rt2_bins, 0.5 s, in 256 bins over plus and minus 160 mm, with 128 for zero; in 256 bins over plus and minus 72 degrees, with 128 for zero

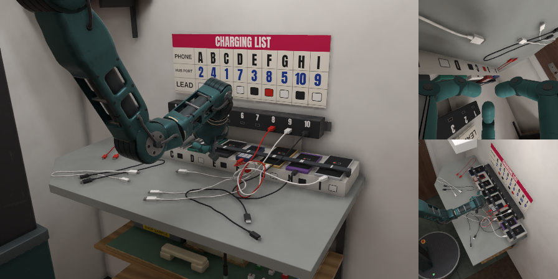R 544 121 104, 12 82 -56, -47 54 70, 23, tips 0 -20 137, 17 10 136, -17 10 136. Base. Camera -311 -579 491, 76 56 -33, 58 -81 -3

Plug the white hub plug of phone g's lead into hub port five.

0 123 137 116 99 115 156 216 128 128 128 128 128 128 128 128 128 128 128 128
